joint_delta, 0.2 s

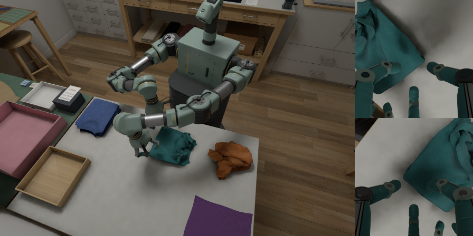R joints 74 24 -61 118 129 -129 105, 430 -35 76, 8 24 -97, 86 47 19, 50, tips 0 -33 147, 28 16 146, -29 16 147. L joints 97 -5 -98 45 -123 129 4, 565 1 75, -19 15 -97, 98 3 -19, 49, tips 0 33 146, 28 -16 146, -28 -16 146. Torso joints 260. Base. Camera 822 334 863, -49 -32 -81, -55 84 0

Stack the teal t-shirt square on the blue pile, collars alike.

R446505558489511487408493t500504499i496497499m505497499 L505451445441493516401494t500496499i496502499m505503499 B500500500
